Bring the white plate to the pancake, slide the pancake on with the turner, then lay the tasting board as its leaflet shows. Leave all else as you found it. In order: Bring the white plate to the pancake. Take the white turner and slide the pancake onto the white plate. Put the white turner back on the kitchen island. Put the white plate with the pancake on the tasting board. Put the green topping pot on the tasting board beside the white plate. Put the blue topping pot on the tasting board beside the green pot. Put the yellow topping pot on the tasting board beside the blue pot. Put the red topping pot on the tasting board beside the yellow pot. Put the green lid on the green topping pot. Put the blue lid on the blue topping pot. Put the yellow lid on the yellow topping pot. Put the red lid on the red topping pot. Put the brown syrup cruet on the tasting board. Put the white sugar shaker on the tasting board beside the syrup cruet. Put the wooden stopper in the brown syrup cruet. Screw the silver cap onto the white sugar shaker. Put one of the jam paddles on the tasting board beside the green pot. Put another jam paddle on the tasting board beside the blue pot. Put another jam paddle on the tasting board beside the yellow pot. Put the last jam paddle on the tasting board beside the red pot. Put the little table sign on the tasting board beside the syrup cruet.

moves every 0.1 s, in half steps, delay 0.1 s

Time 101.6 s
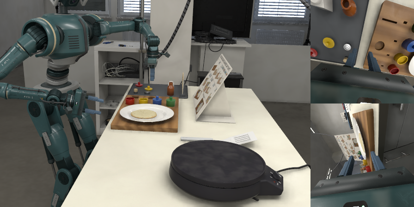C517 R440626632596525513475597496050e314596620 L498614735501600500492500400033e475543803

L485500599
L485500599
L486502601
L488516585
L490538563
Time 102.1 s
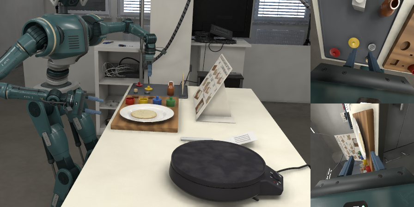C517 R440626632596525513475597496050e314596620 L494615761501600500492500400033e455548825

L494548537
L500542515
L502528504
hold
hold
